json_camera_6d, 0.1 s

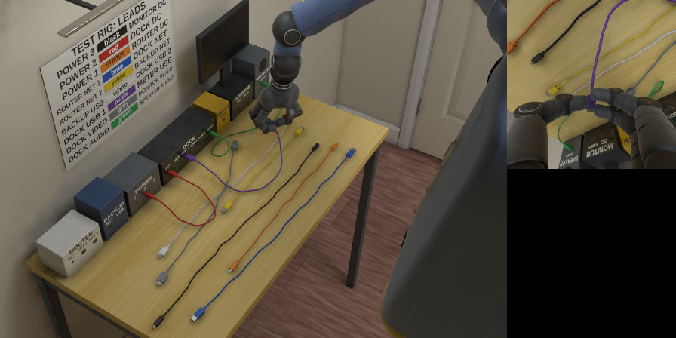R 59 -126 1986, -10 58 81, -95 20 -26, 5, tips 0 -16 159, 15 8 159, -15 14 162. Base. Camera 1370, 0 -72 -69
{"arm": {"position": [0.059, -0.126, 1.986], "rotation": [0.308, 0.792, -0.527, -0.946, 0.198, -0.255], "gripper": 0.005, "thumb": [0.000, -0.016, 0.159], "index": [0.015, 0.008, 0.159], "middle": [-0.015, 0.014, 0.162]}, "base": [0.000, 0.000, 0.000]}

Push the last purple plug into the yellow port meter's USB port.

{"arm": {"position": [0.031, -0.132, 1.995], "rotation": [0.454, 0.753, -0.476, -0.880, 0.295, -0.372], "gripper": 0.000, "thumb": [0.000, -0.010, 0.155], "index": [0.015, 0.006, 0.158], "middle": [-0.015, 0.006, 0.158]}, "base": [0.000, 0.000, -0.001]}
